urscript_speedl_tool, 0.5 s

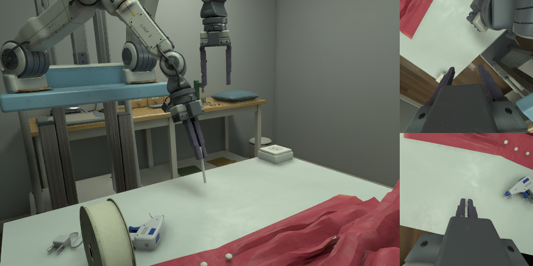R -7 234 735, 26 94 -22, -78 7 -62, 5. L 47 55 872, 0 100 0, -99 0 16, 58. Camera 1242, -1 23 97, 100 4 0

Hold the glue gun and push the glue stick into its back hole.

speedl(in_tool([-0.042, 0.054, -0.038, 0.55, 0.25, -0.21]), a=5) # right
rq_move(255) # right
speedl(in_tool([0.172, 0.059, 0.116, 0.00, 0.00, 0.00]), a=5) # left
rq_move(70) # left
